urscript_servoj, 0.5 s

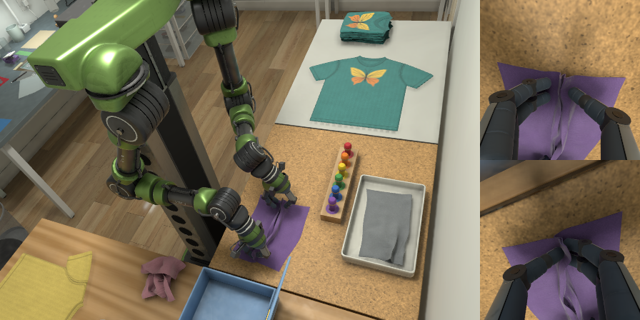R joints 2 -37 133 -9 -58 -165, 293 -243 15, -1 1 -100, -97 25 1, 0, tips 0 -3 142, 12 13 145, -12 11 144. L joints -60 -10 116 -33 -84 -125, 306 -51 22, 0 0 -100, 100 -3 0, 23, tips 0 20 144, 12 -21 146, -12 -20 146. Torso joints 579. Camera 664 -714 1096, -39 56 -73, 91 37 -20
servoj([0.0344, -0.6492, 2.3290, -0.1627, -1.0122, -2.8812]) # right
rq_move(255) # right
set_thumb([0.000, -0.003, 0.142]) # right
set_index([0.012, 0.013, 0.145]) # right
set_middle([-0.012, 0.011, 0.144]) # right
servoj([-1.0457, -0.1738, 2.0283, -0.5815, -1.4617, -2.1776]) # left
rq_move(208) # left
set_thumb([0.000, 0.020, 0.144]) # left
set_index([0.012, -0.021, 0.146]) # left
set_middle([-0.012, -0.020, 0.146]) # left
set_torso([0.579])

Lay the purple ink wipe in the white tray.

servoj([0.0373, -0.6486, 2.3225, -0.1600, -1.0016, -2.8851]) # right
set_thumb([0.000, 0.001, 0.140]) # right
set_index([0.012, 0.005, 0.143]) # right
set_middle([-0.012, 0.006, 0.143]) # right
servoj([-1.0460, -0.1727, 2.0306, -0.5812, -1.4653, -2.1794]) # left
rq_move(158) # left
set_thumb([0.000, 0.033, 0.145]) # left
set_index([0.012, -0.032, 0.147]) # left
set_middle([-0.012, -0.032, 0.147]) # left
